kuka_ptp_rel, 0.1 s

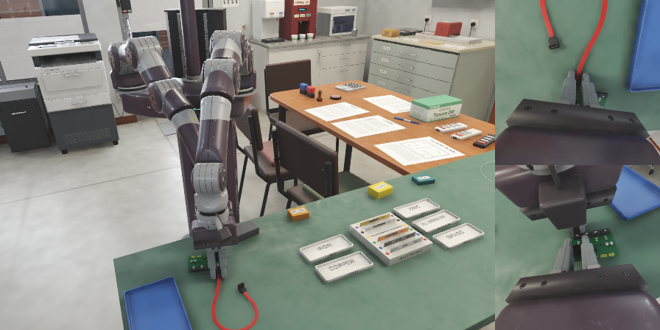R joints -48 78 40 16 -106 26 -56, 577 238 24, 80 25 -54, 31 -95 1, 19. L joints 5 69 24 39 -5 37 -163, 628 254 16, 18 6 -98, 33 -94 0, 13. Torso joints 757. Camera 1212 444 602, -87 -17 -46, -18 98 -3

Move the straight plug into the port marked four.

R: PTP_REL {A1 0.17, A2 0.82, A3 -0.56, A4 -0.65, A5 -0.36, A6 -0.21, A7 0.02}
R: GRIP(0.0)
L: PTP_REL {A1 0.02, A2 -0.06, A3 0.07, A4 0.15, A5 0.25, A6 0.06, A7 -0.22}
L: GRIP(0.4)
